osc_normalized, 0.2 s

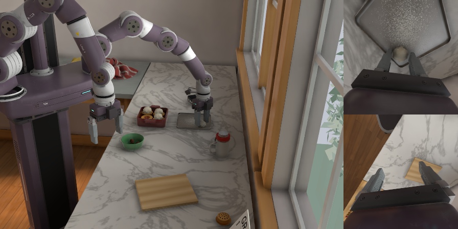R 349 22 220, 0 0 -100, 0 100 0, 94. L 262 625 30, 0 1 -100, 8 100 1, 47. Base. Camera 1317 -605 854, -64 63 -44, 69 72 1

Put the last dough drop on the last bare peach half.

[0.000, 0.000, 0.000, 0.000, 0.000, 0.000, -1.00, 0.000, -0.001, -0.014, 0.000, 0.000, 0.000, 0.00, 0.000, 0.000, 0.000]
